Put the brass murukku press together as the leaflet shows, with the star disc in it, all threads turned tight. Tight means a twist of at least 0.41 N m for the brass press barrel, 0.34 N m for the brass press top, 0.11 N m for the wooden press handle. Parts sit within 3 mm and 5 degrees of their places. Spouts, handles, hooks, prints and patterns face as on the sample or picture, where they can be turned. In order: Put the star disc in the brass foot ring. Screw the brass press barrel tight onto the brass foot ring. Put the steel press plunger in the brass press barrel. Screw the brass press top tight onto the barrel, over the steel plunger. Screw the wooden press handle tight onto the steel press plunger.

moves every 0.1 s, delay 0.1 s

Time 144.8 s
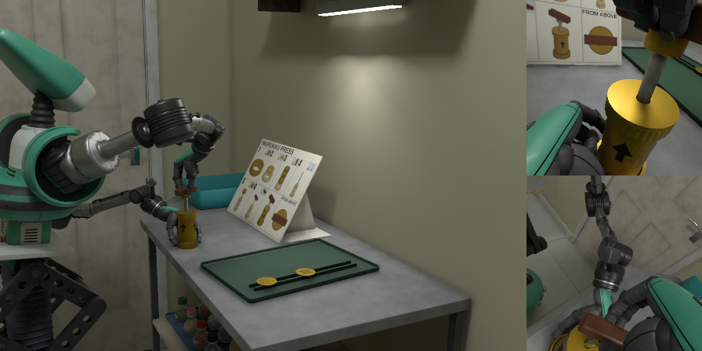C513 R442602660499600499434500575016t515532624i523561625m506563625r490542557l478541552e448541565 L442643661529568433408500461039t512490624i515417625m506455563r490457556l478458550e328633710

R500501500501548499500t500521493i499491497m499490496
R500500500501532499500t500509498i500496499m500496499r500501500
R499497500501513499500t500499500i500501500m501500500r501499500l500499501e495496495
R500494500500500499500m500501500
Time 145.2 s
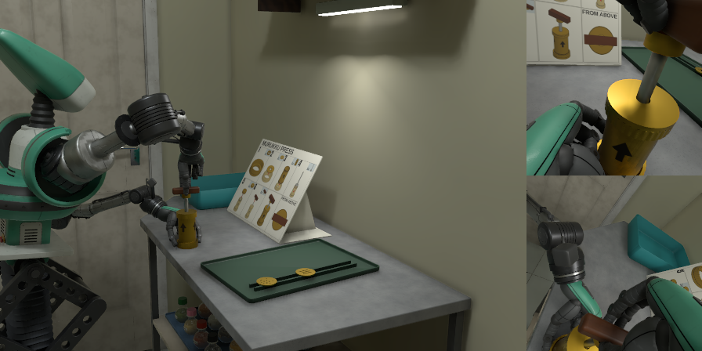C513 R442602660499600500486500599017t515531624i523561625m506564625r490543556l478542551e442537554 L442643661529568433408500461039t512490624i515417625m506455563r490457556l478458550e328633710

R500491500500494499500t500499500i500502500m500502500e503507498
R500486500500486499500t500499500i500502500m500502500e506510502
R500484500500477500500t500496500i500505500m500504500r500500501e508509508
R500488500499464500500t500494499i500506500m500504500r500499504l501499502
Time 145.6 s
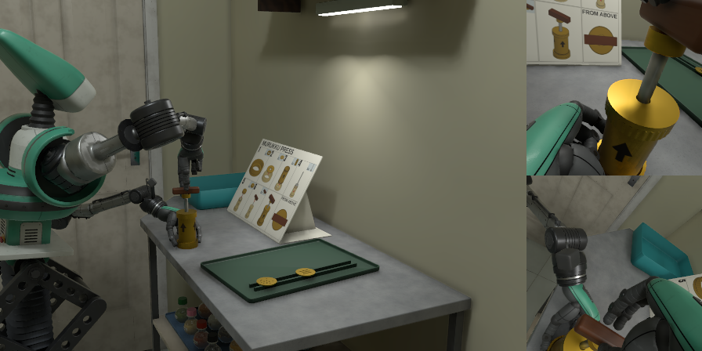C513 R442597660500600500472500596021t515529625i523564625m507566625r491541556l478540552e443540554 L442643661529568433408500461039t512490624i515417625m506455563r490457556l478458550e328634710

R499495500499451500500t500495500m500504500l501499505
R499499500500445500500i500503500r499499507l501499505
R500501500500444500500
R500501500500443500500l500499502
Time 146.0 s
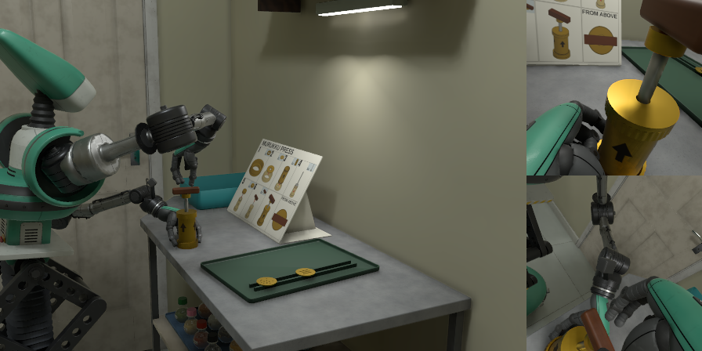C513 R442595660500600500416500555032t515523624i523570625m507570625r490540562l479539557e449544565 L442643661529568433408500461039t512490624i515417625m506455563r490457556l478458550e328633710

R499500500500443500500r500500502l500500502e504498551
R499500500499443500500r500500502
R500500500499444499500e496496548
R500501500499444499500l501500501
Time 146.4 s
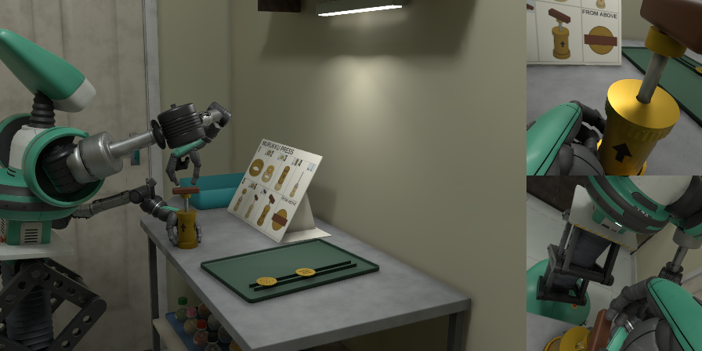C513 R442595660500600501403500475032t515523625i523570625m507571625r490540566l478539559e452545586 L442643661529568433408500461039t512490624i515417625m506455563r490457556l478458550e328633710

R500500499499443499500e487485537
R501500499499443499500e479470531
R501499500500444498500e476465523
R501499500500444498500e475465515
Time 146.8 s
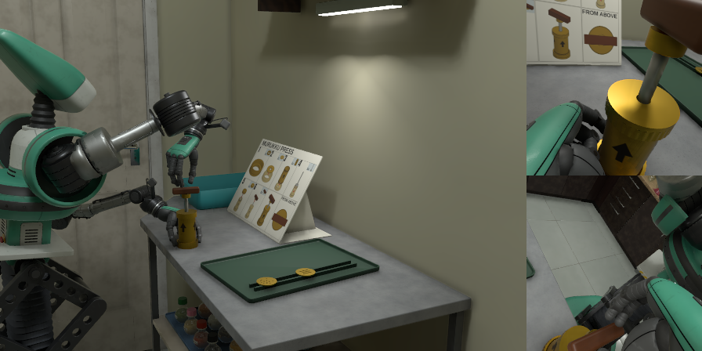C513 R442595660499600501453500412032t515523625i523570625m507571625r490540566l479539559e447539601 L442643661529568433408500461039t512490624i515417625m506455563r490457556l478458550e328634710

R501500499499445499500e478470506
R501500499499462499500
R501500499500484499500
hold
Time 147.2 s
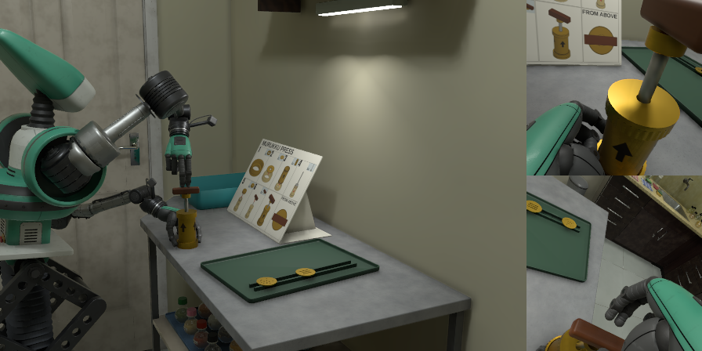C513 R442596659500600500516500401032t515523625i523570625m507571625r490540566l479539559e439528605 L442643661529568433408500461039t512490624i515417625m506455563r490457556l478458550e328633710

R500499500500500500500
R499500500
R500505500500497500500
R501512499500494500500t500502500m500498500
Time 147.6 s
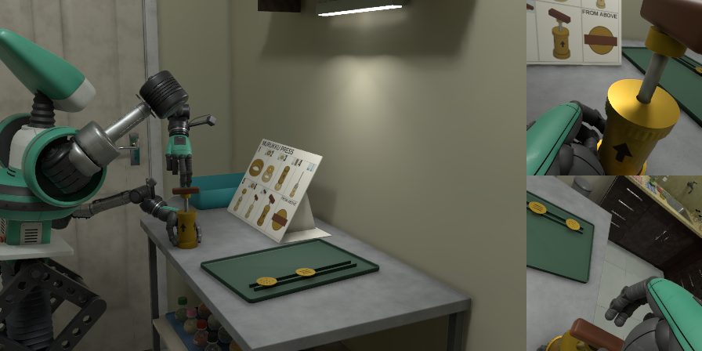C513 R442596659500600500517500401032t515523625i523570625m507571625r490540566l479539559e439528604 L442643661529568433408500461039t512490624i515417625m506455563r490457556l478458550e328633710

R501513499500493500500t500506500i500496500m500495500 Lt503476497
R500510500500494500500
R500506500500496500500t500505500m500495500
R500502500500499500500t500505500i500496500m500495500
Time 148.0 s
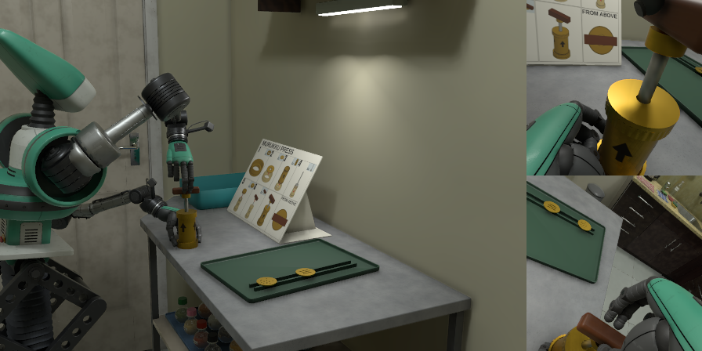C513 R442601659500600500526500404023t515528625i523567625m507566625r490540566l479539559e440529604 L442643661529568433408500461039t512490624i515417625m506455563r490457556l478458550e328633710

R500500499500509500500t500505500m500495500
R500501499500521500500t500500499i500496500m500495500e499501505
R500502500500535500500t500499499i500496500m500500499
R499502500500545500500i500496500
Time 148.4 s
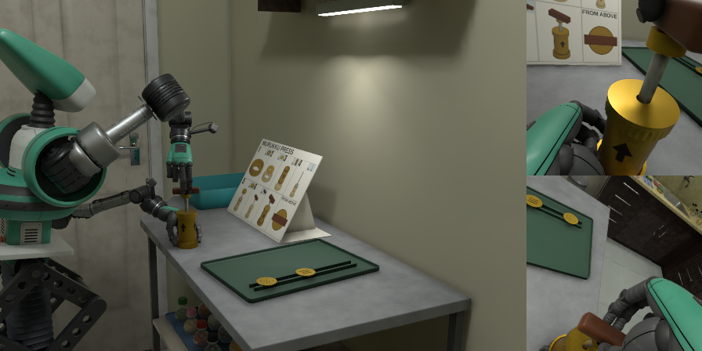C513 R442601659500600500506500400019t515529625i523563625m507562626r490540566l479539559e440530605 L442643661529568433408500461039t513490624i515417625m506455563r490457556l478458550e328633710

R499503500500550500500i500496500m500501500
R500502500500551500500t501504500i500500499m499497500e506504490
R500501500500551500500t502514497i499497499m499491498r500500498l500500498
R500500500500551500500t503523493i499492497m499487495r500500497
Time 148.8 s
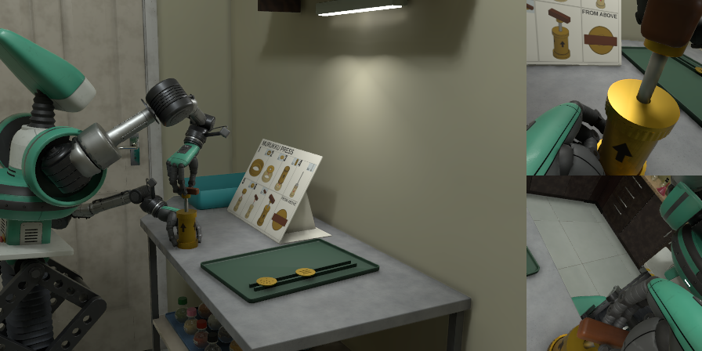C513 R442602659500600500438500422019t515528624i523561625m506564626r490540566l479539559e442532604 L442643661529568433408500461039t513490624i515417625m506455563r490457556l478458550e328633710

R500501500500551500500t503525491i498489497m499486494l501500497e514510466
R500501500501552500500t502525491i498488496m499485494r500500497e518518456
R500501499501552500500t501524491r500500497l501501497e514516451
R501501499500551500500m500486494e507511451
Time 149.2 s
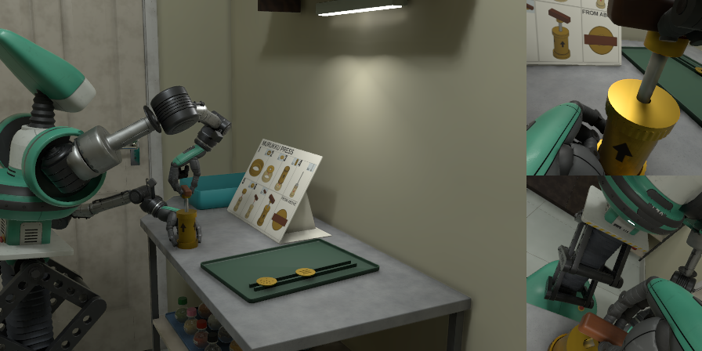C513 R442602659500600499401500487015t516531624i523561625m505562625r490540563l479539556e447536591 L442643661529568433408500461039t513490624i515417625m506455563r490457556l478458550e328634710

R500501500500551500500r500500497l500500498e502509450
R500502500501551499500r500500497l500500498e498509450
R501502499501551499500e494508451
R501502499501551499500e493512455
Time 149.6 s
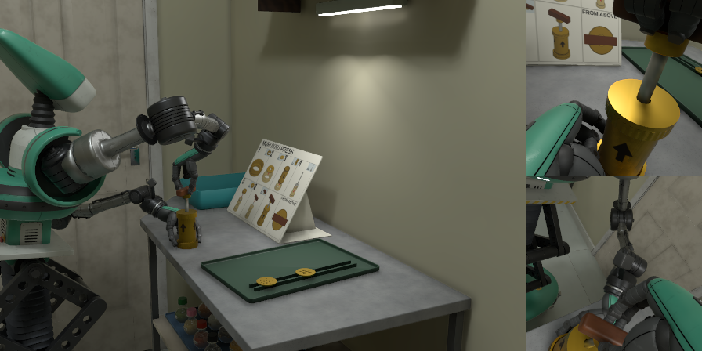C513 R442602660500600499419500558015t516531624i523560625m506562626r490540559l479540553e449540571 L442643661529568433408500461039t513490624i515417625m506455563r490457556l478458550e328633710

R500502500500551499500t500524491r500501498l500501498
R500502500501549499500t500522492i499489496m499488494
R500500500501534499500t500510498i500495499m500494498r500500499l500500499e487488483
R500497500501514499500t500499500i500501500m500500501r500499501l500499501
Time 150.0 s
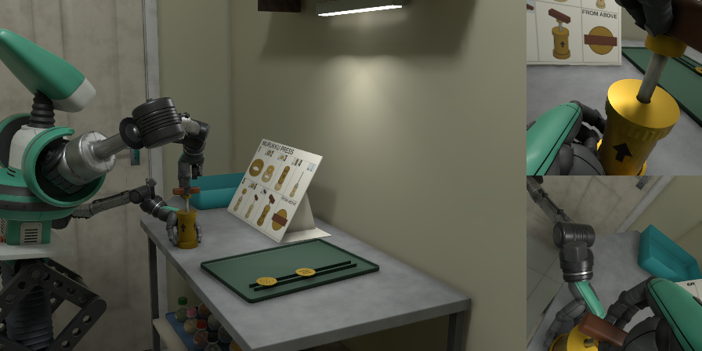C513 R442602660499600500477500597015t516531624i523560625m506562625r490541557l479541551e444540556 L442643661529568433408500461039t513490624i515417625m506455563r490457556l478458550e328633710

R500494500500501499500m500501500e501505497
R500491500500495499500t500499500i499502500m500502500e503507498
R500487499500487499500t500499500i500502500m500502499e505508502
R499483500500477500500t500497500i500504500m500504500
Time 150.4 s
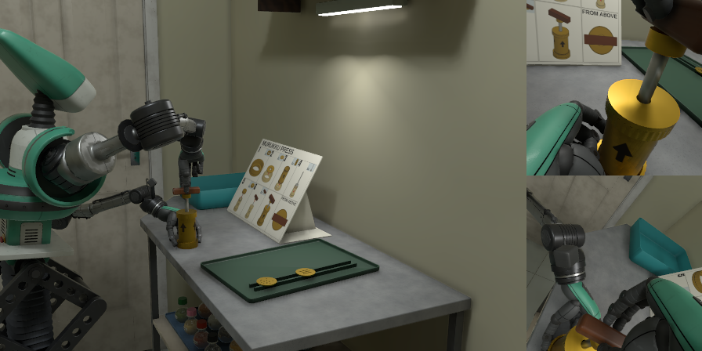C513 R442599660500600500478500598020t516528625i523563625m506564626r490539558l478540553e443540553 L442643661529568433408500461039t513490624i515417625m506455563r490457556l478458550e328634710

R499488500499465500500t500494500i500508500m500507500r500500503l500500503
R500495500499453500500t500495500i500507500
R500499500500446500500m500503499r500500503
R500500500500443501500i501501500r500501504l501500502
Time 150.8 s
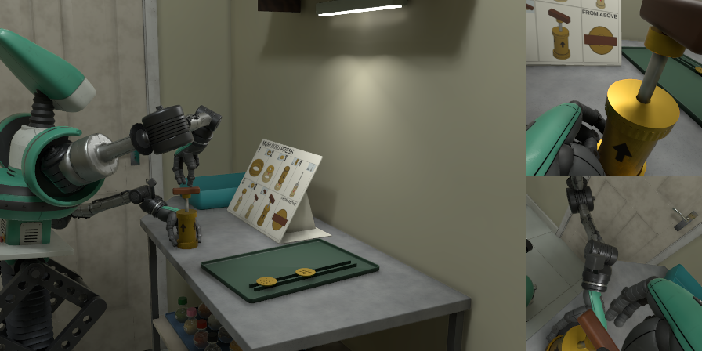C513 R442595659500600499429501570032t516523625i523570625m506571626r490539561l478539555e448544561 L442643661529568433408500461039t513490624i515417625m506455563r490457556l478458550e327633710

R499500500500443500500r500501504e509502550
R499500500500443500500l500500502
R499500500500443500500l500500502e499495551
R500501500499444500500r500500501
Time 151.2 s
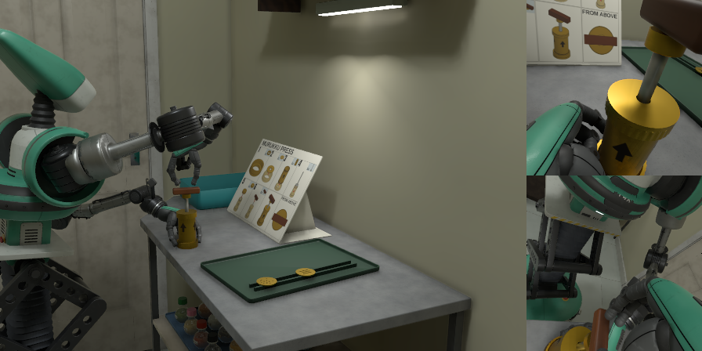C513 R442595659500600501400500494033t516523624i524570625m506570625r490540565l479539557e452546581 L442643661529568433408500461039t513490624i515417625m506455563r490457556l478458550e328634710

R500500499499444499500l500500502
R500500499499443499500e488487536
R501500500500443498500e480470530
R501499500500444498500e474461523
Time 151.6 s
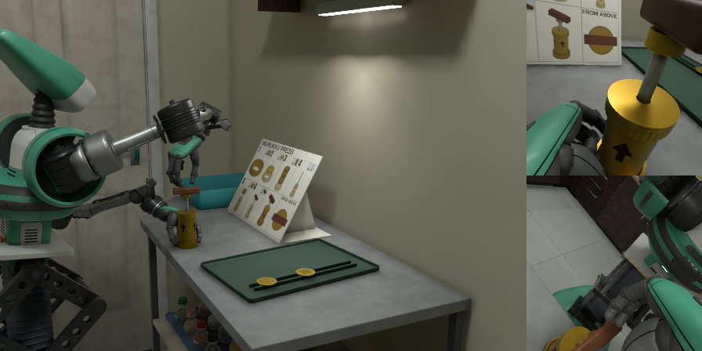C513 R442595659499600501437500422033t516523624i524570625m506570625r490540566l478539559e449543598 L442643661529568433408500461039t513490624i515417625m506455563r490457556l478458550e328634710

R501499499500444498500e472460515
R501500499499444499500e479471505
R501499499499460499500
R501499499499482499500
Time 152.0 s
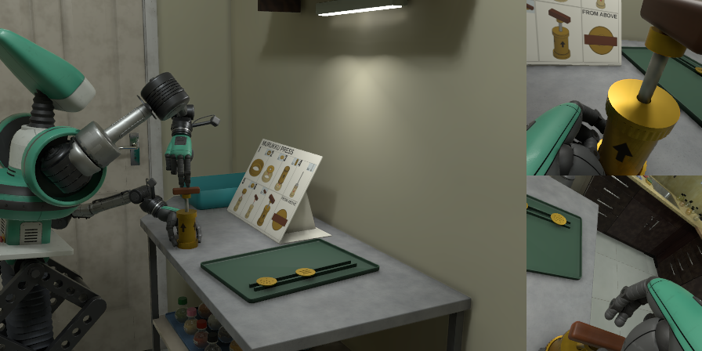C513 R442596659500600500512500401033t516523624i524570625m506570625r490540566l478539559e439529604 L442643661529568433408500461039t513490624i515417625m506455563r490457556l478458550e328633710

R501499500500496500500
hold
hold
R500505500500499499500
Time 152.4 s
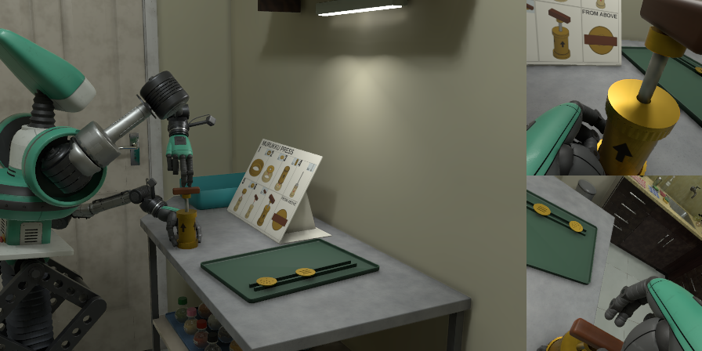C513 R442595659500600500520500402033t516523624i524570625m506570625r490540566l478539559e439528604 L442643661529568433408500461039t513490624i515417625m506455563r490457556l478458550e328633710

R500512500500496500500t499502500i500499500m500499500
R500514500500494500500t499505500i500495500m500496500
R500511500500495500500t500505500
R500507499500497500500t500505500i500495500m500496500
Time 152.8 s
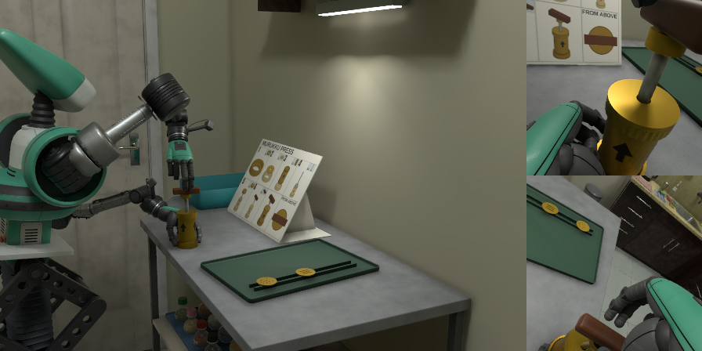C513 R443600659500600499526499403028t515525625i524568625m506568625r490540566l478539559e440529605 L442643661529568433408500461039t513490624i515417625m506455563r490457556l478458550e328633710

Rt500505500i500495500m500495500
R500500500501508500500t500505500i500495500e498498502
R500500500501520500500t500502500i500494500m500495500
R500501500500534500500i500498500m500499500
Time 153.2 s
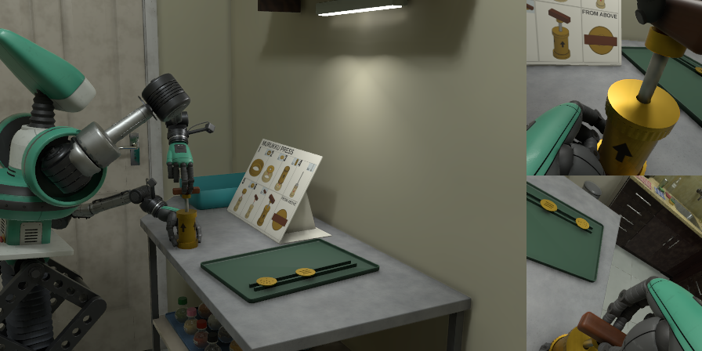C513 R443601659500600500519500402019t515529625i524563626m506564625r490540566l478539559e440529605 L442643661529568433408500461039t513490624i515417625m506455563r490457556l478458550e328633710

R499503500500544500500t502512497i499495498m500495498r500500499l501500499
R499503500500550500500t503522492i498492496m499492496r500500497l501500497
R500503499500552500500t504527490i498489496m499489495e507506492
R500503499500552500500i498488496m499489495r500500497
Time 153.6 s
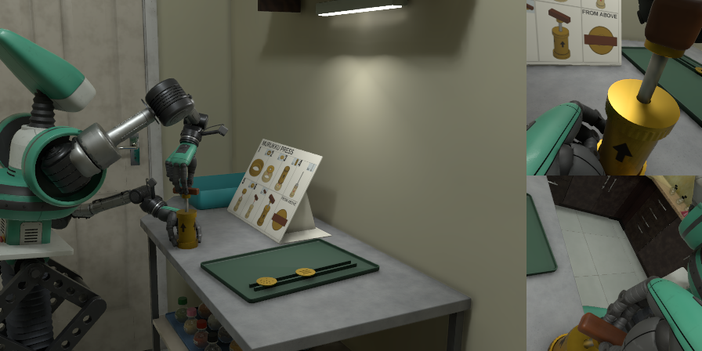C513 R442602659500600500456500410016t515531624i524561625m506563625r491540564l479539558e442533605 L442643661529568433408500461039t513490624i515417625m506455563r490457556l478458550e328633710

R500502500500551500500r500500497l500500498
R500503500501552501500l500500498e514510467
R500503500501552501500r499500497l500501498e516515458
R500503499501552500500r499500497l501501498e514516452
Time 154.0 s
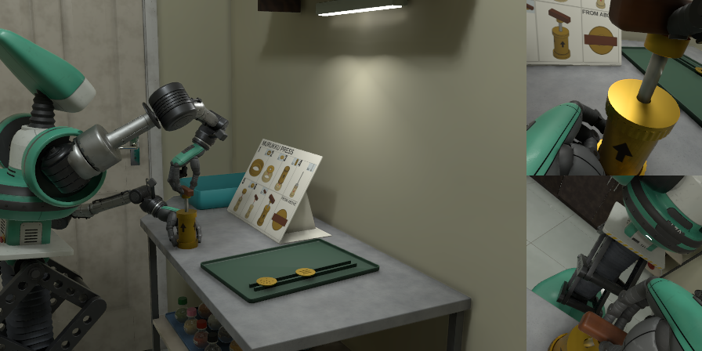C513 R442602659500600500406500466015t515532624i524561625m506562624r491540561l479540555e446534596 L442643661529568433408500461039t513490624i515417625m506455563r490457556l478458550e328634710

R500503500500552500500
R500503500500552500500r500501498l500501498e503510450
R501504500501552500500
R501504500501552500500e495509451
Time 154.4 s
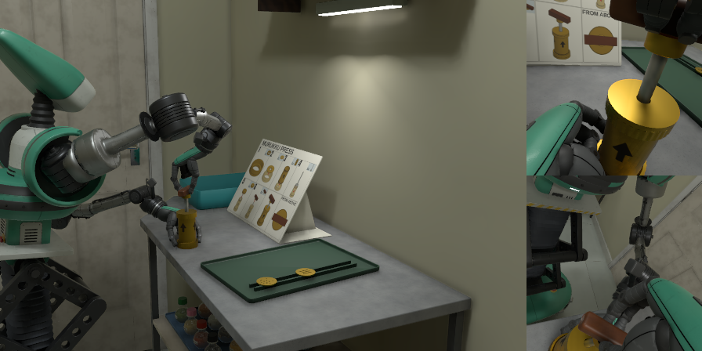C513 R442602660500600499408501540015t515532624i524561625m506562624r490540558l479541553e449539577 L442643661529568433408500461039t513490624i515417625m506455563r490457556l478458550e328633710

R501504499501552500500t503524491r500501499l500501498e493512454
R501504500501551500500e491510460
R500504500501549500500t502523491r500501499e487497471
R500502500501536500500t501511496i499494498m500495498l500500501e487488483
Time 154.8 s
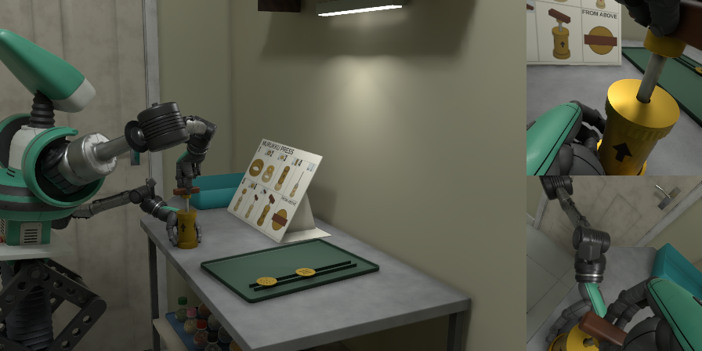C513 R442602660499600500460500592015t515532624i524561625m506562624r490542557l478542551e446542558 L442643661529568433408500461039t513490624i515417625m506455563r490457556l478458550e328634710

R500500500500517499500t500499500i500501500m500500501r500499501e494494493
R500497500500503499500m500501500r500499501
R500493500500496500500t500499500i500502500m500502500e503507499
R500487500500488500500t500499500i500502500m500502499
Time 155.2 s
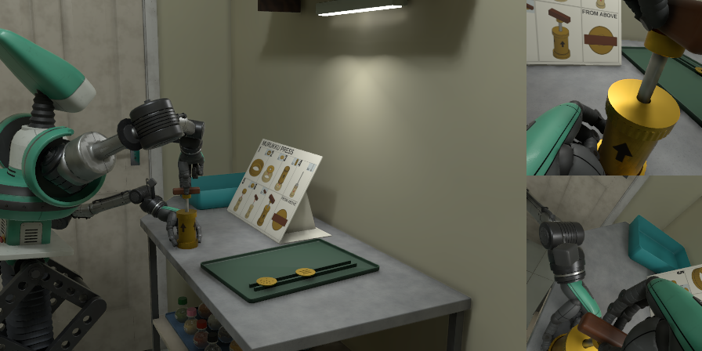C513 R442601660500600500482500598019t515529624i524563625m506564625r490541558l478542552e443540554 L442643661529568433408500461039t513490624i515417625m506455563r490457556l478458550e328634710

R499483500500479500500t500498500i500503500m500503500
R500487500500466500500t500494500i500507500m500506500r500500503l501498503
R500494500500453500500i500506500m500505501r500499504l500499503
R500499500500446500500l501498505
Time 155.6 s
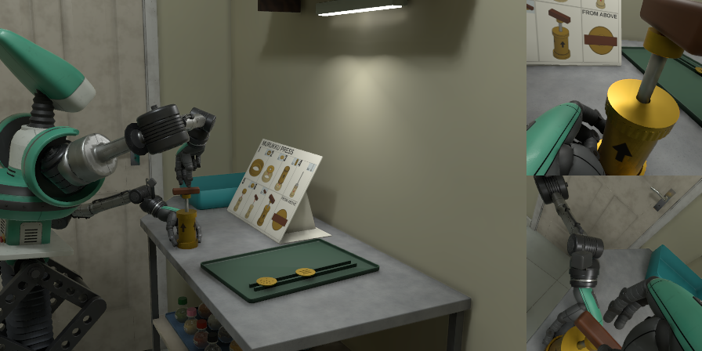C513 R442596659500600500446500584027t515526624i524568625m506568625r490541559l478541553e446543557 L442643661529568433408500461039t513490624i515417625m506455563r490457556l478458550e328633710

R499500500500444500500l500500503
R499500500500443500500r500500502
R499501500500443500500r500500502l500500502e504497552
R500501500499444500500r500500502
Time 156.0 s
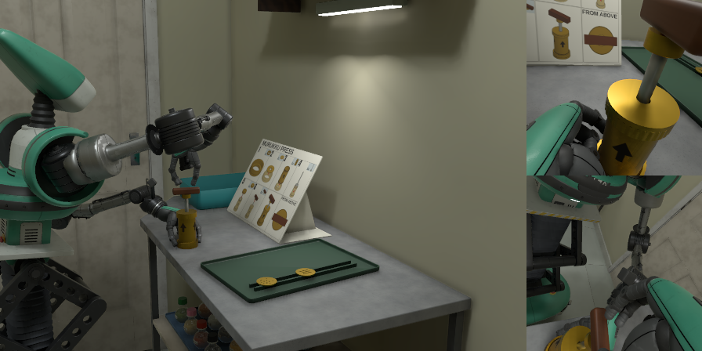C513 R442595659500600501401500517032t515523624i524570625m506570625r490540562l478540557e452547575 L442643661529568433408500461039t513490624i515417625m506455563r490457556l478458550e328633710

R500500499499444499500r500500502
R500500499499443499500r500500502e494497542
R500500500500443499500l500499501e488485537
R500500500500444499500r500500502e480470531
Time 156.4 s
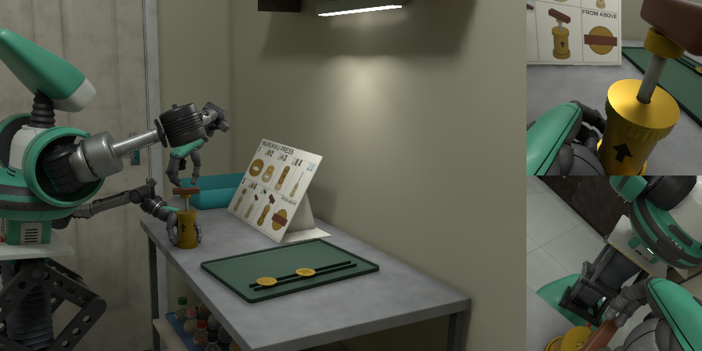C513 R442596659499600501421500439032t515523624i524570625m506570625r490540565l478540559e451546594 L442643661529568433408500461039t513490624i515417625m506455563r490457556l478458550e328633710

R501499500500444498500e474461524
R501499499499444498500l501500500e473462516
R501499499499444498500e479471507
R501500499499458499500
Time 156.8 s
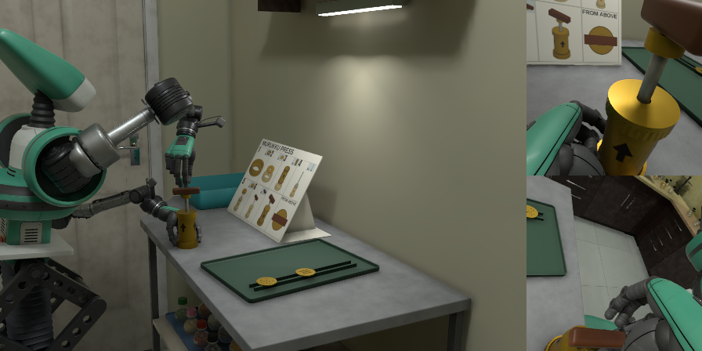C513 R442596659500600500491500400032t515523624i524570625m506570625r490540566l479539559e442532604 L442643661529568433408500461039t513490624i515417625m506455563r490457556l478458550e328633710

R501499499500480500500
R501499500500495500500
hold
hold
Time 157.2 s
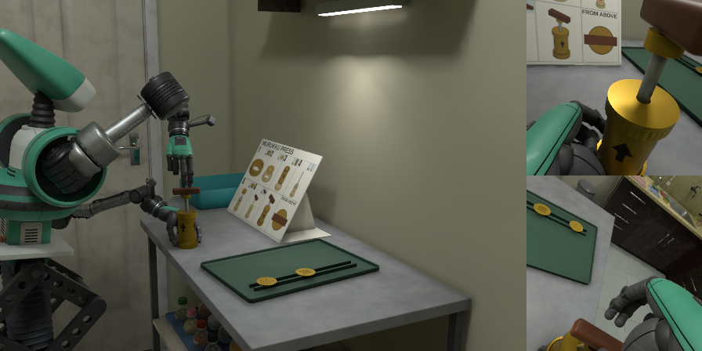C513 R443596659500600500520500402032t515523624i524570625m506570625r490540566l479539559e439528604 L442643661529568433408500461039t513490624i515417625m506455563r490457556l478458550e328633710

R500504500500499500500 Lt502474496i503527496
R500511500500498500500m500499500 Lt502473496
R500514500500497500500t500505500i500495500m500495500e500501502 Li502528496
R499512500501497500500
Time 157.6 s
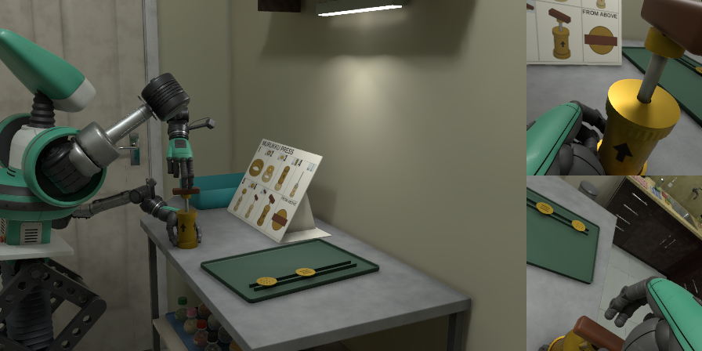C513 R443599659500600499522500402032t515523624i524570625m506570625r490540566l479539559e440529604 L442643661529568433408500461039t513490624i516417625m506455563r490457556l478458550e328633710

R499507499i500495500m500495500
R500503499500499500500t500504500i500495500m500495500
R500500500500507500500t500504500i500495500m500495500
R500500500500518500500i500495500m500495500
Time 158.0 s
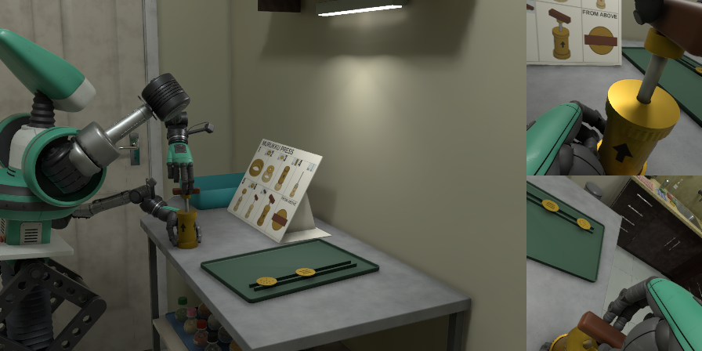C513 R442601659500600500523500403020t515528624i524564625m506563626r490540566l479539559e440529605 L442643661529568433408500461039t512490624i515417626m506455563r490457556l478458550e327633710

R500502500500532500500t500499500i500495500m500500499
R500503500500543500500t501506498i499498499m500497498r500500499
R500503500500550500500t502516496i498494498m500492497r500500498l500500498e505506496
R500502500500552500500t503525491i498491496m500487495r500500497
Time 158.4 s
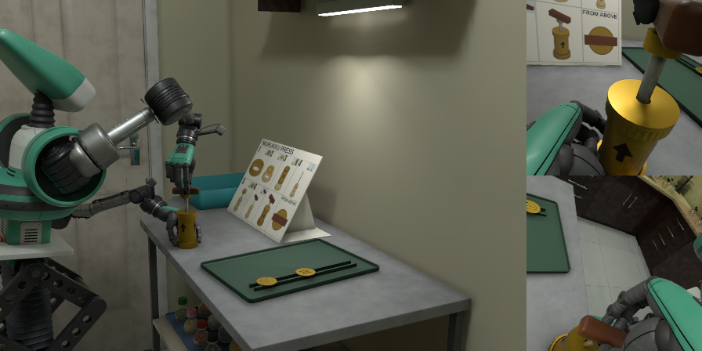C513 R442602659500600500472500404018t514529624i524561625m506563625r490540566l479539559e441532606 L442643661529568433408500461039t512490624i515417626m506455563r490457556l478458550e327633710

R500502500500552500500t503526491i498489496m499487495r500500497l501500497
R500502500501551500500i498488496r500500497
R500502500501551500500t503524491r500500497l501501498e513508467
R500502500501552500500r500500497l500500498e515513459
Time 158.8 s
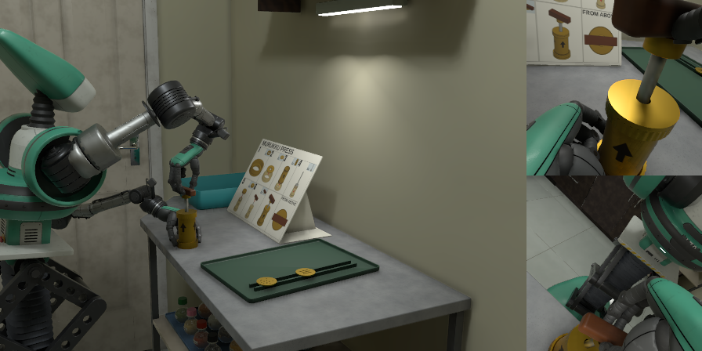C513 R442602659501600500414500449015t515531624i523561625m506562625r490540562l480539556e444534600 L442643661529568433408500461039t512490624i515417626m506455563r490457556l478458550e328633710

R501503500501552501500r500500497l500500498e514517452
R501503500501552500500 Lt503474496i503527495
R501503500500552500500r500501497l500501498e502509450 Lt501488499i501513499
R501503500500552500500 Lt500501500i499500500
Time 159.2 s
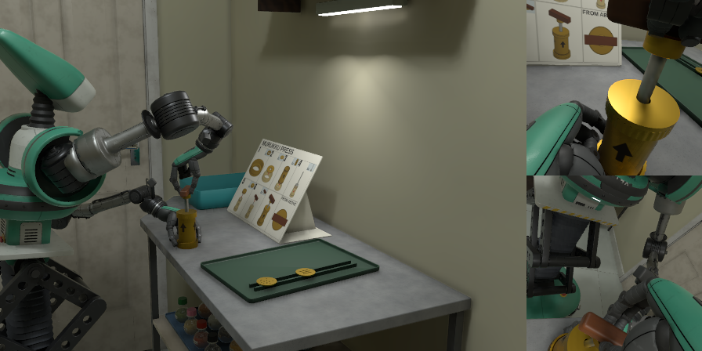C513 R442602659500600499403501523015t515531624i523561625m506562625r491540559l479539554e449538581 L442643661529568433408500461039t512490624i516417626m506455563r490457556l478458550e327633710

R501503500501552500500e495509452 Li500499500
R501504500501552499500m500487495r499501499l500501498e493511454 Lt500502500i500499500
R501504500501551499500e491509460 L499499502t500502500i500499500
R501503500501550499500e486495470 L498497506t500503500i500498500
